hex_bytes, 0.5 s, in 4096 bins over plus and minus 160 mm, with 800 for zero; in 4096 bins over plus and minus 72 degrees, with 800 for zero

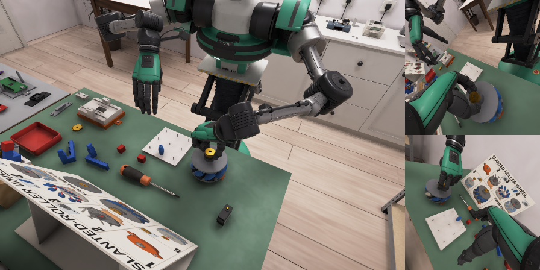R -129 422 592, 0 100 0, 0 0 -100, 96, tips 15 -12 123, 21 106 124, 4 106 125, -13 107 122, -28 104 102. L 45 494 444, 0 100 -1, 61 -1 -79, 29, tips 15 -24 124, 23 -68 126, 7 -69 125, -10 -40 66, -22 -39 59. Base. Camera 1408, 3 69 72, 100 -4 0

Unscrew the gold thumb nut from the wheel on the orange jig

8008008008008008000008008008008008008008008008008008008008008008007FA7FA7FC801804A63E5D8067AB7F88058627F88008397F5800800800800800800800800800
